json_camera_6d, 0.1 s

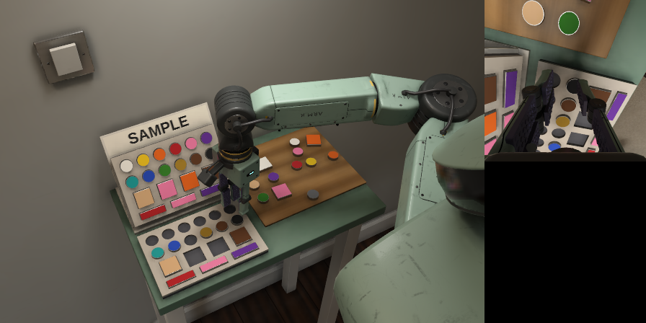R -11 84 1002, 1 70 72, 66 53 -53, 30. Base. Camera 833, -1 -70 -72
{"arm": {"position": [-0.011, 0.084, 1.002], "rotation": [0.752, -0.476, 0.455, 0.659, 0.534, -0.530], "gripper": 0.030}, "base": [0.000, 0.000, 0.000]}

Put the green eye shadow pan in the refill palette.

{"arm": {"position": [0.022, 0.066, 1.021], "rotation": [0.839, -0.401, 0.368, 0.544, 0.597, -0.590], "gripper": 0.030}, "base": [0.000, 0.000, 0.000]}
